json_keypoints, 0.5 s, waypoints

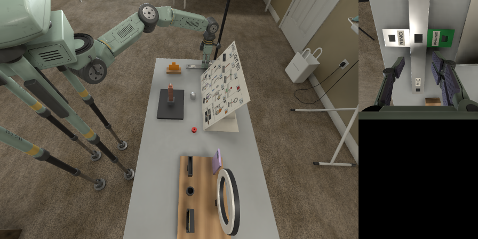R 890 148 766, 0 0 -100, -41 -91 0, 58. Base. Camera 364 -641 1475, 22 50 -84, 92 -38 2
{"arm": {"points": [890.7, 148.1, 886.0, 906.1, 183.4, 765.9, 874.2, 112.7, 766.0]}, "base": [0.0, 0.0, 0.000]}

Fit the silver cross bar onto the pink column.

{"arm": {"points": [889.5, 148.3, 858.8, 906.2, 183.5, 738.9, 873.7, 113.2, 738.7]}}
